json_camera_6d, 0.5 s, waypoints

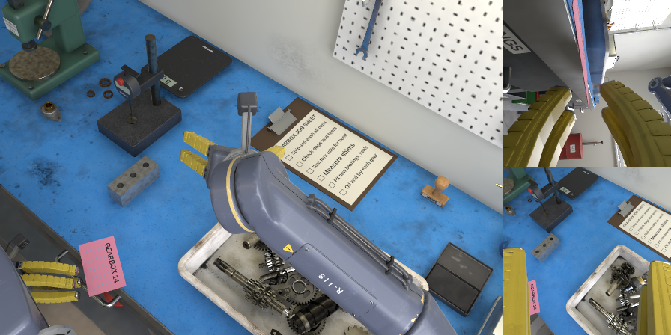R -30 -24 864, -13 -23 97, 97 15 17, 110. L -363 240 1136, 100 3 6, 6 -62 -78, 30. Camera 1063, 7 -62 -78
{"right": {"position": [-0.030, -0.024, 0.864], "rotation": [0.184, -0.962, -0.201, 0.974, 0.151, 0.168], "gripper": 0.110}, "left": {"position": [-0.363, 0.240, 1.136], "rotation": [-0.010, -0.784, 0.620, 0.065, -0.619, -0.782], "gripper": 0.030}}

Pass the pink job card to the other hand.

{"right": {"position": [-0.030, -0.024, 0.864], "rotation": [0.184, -0.962, -0.201, 0.974, 0.151, 0.168], "gripper": 0.110}, "left": {"position": [-0.321, 0.242, 1.138], "rotation": [-0.057, -0.785, 0.617, 0.061, -0.620, -0.783], "gripper": 0.028}}
